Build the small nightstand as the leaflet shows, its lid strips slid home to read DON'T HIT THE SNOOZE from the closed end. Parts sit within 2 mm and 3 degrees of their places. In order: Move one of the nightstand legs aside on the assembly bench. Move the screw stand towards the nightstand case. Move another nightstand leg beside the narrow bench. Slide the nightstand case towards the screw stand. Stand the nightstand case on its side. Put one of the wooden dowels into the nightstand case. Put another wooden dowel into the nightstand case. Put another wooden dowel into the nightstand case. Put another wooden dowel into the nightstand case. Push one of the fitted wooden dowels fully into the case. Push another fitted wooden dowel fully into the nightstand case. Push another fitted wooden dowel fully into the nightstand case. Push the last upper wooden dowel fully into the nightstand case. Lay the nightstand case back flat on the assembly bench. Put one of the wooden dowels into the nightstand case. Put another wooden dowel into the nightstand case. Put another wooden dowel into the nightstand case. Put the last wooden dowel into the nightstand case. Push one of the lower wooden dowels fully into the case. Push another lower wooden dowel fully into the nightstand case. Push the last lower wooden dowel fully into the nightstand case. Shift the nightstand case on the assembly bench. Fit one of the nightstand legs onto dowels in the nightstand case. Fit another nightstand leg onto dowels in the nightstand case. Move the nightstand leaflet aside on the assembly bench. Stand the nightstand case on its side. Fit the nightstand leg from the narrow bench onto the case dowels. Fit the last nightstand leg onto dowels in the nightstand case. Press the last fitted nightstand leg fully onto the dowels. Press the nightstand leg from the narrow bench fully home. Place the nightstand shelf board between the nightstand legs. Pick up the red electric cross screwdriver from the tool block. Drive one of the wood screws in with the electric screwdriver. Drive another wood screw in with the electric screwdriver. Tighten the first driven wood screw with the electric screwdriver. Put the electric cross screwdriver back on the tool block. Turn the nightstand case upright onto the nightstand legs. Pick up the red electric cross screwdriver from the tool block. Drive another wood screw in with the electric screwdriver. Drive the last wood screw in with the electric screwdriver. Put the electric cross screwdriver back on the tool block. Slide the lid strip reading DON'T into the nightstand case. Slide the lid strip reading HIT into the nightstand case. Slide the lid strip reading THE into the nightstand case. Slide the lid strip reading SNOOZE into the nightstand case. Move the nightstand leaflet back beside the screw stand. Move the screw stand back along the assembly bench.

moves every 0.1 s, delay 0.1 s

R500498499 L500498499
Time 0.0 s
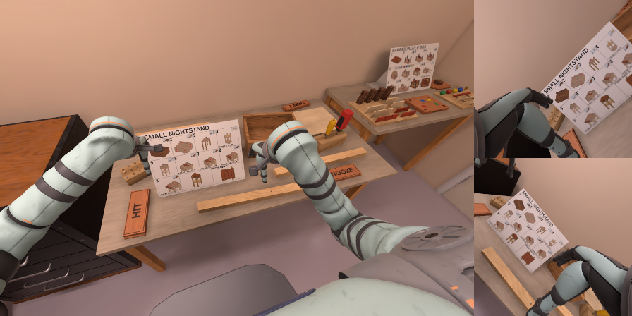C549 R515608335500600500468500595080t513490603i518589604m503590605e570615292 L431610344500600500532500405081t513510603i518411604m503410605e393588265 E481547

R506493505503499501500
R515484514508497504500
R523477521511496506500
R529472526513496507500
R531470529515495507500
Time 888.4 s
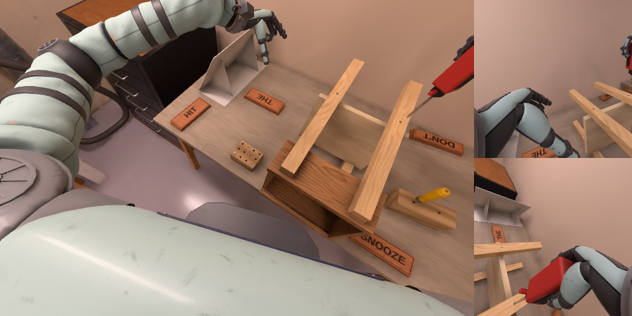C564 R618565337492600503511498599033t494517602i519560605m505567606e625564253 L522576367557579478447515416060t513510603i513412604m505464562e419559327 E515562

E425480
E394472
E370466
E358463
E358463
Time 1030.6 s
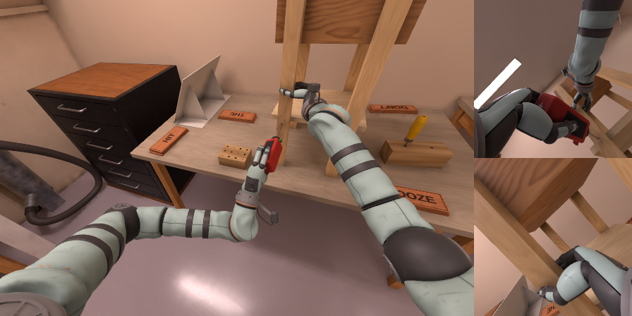C543 R532562390428500569569500572027t511520604i515559605m503560605e561580273 L512590346540497592502600503030t532484603i518438605m504444603e422597303 E521531

L503498505
hold
Rt502535485
hold
hold
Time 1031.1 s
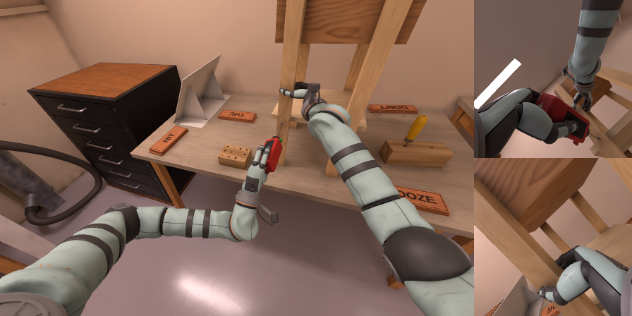C543 R532562390428500569569500572027t511520604i515559605m503560605e561580273 L512590346540497592502600503030t532484603i518438605m504444603e422597303 E521531

hold
hold
hold
hold
hold
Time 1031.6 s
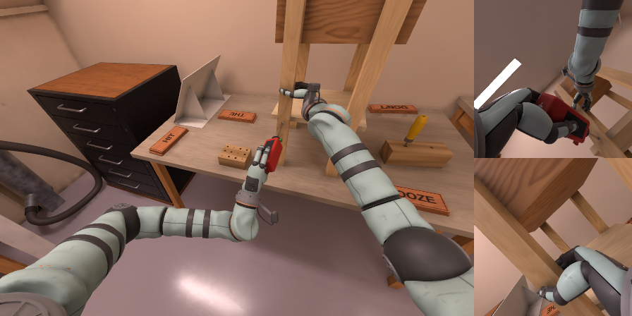C543 R532562390428500569569500572027t511519604i515559605m503560605e561580272 L512590346540497592502600503030t532484603i518438605m504444603e423597303 E521531

hold
hold
hold
hold
hold
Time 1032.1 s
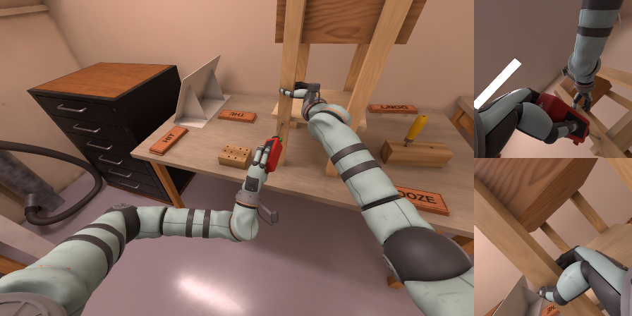C543 R532562390428500569569500572027t511519604i515559605m503560605e561580272 L512590346540497592502600503030t532484603i518438605m504444603e422597303 E521531

hold
hold
hold
hold
hold
